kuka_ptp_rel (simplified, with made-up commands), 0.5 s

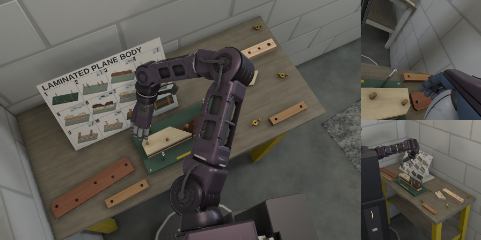R joints 56 127 -93 110 144 -60 -109, 155 -440 160, -1 0 -100, 44 90 -1, 68, tips 12 -1 105, 18 79 106, 3 80 105, -10 80 102, -23 79 90. Torso joints 726. Base. Camera 131 -69 1177, -8 -34 -94, -98 18 1

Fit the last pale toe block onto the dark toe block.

PTP_REL {A1 3.71, A2 4.64, A3 -4.27, A4 0.38, A5 2.19, A6 8.42, A7 10.93}
GRIP(68.8)
SET_torso({t1 -1.2})
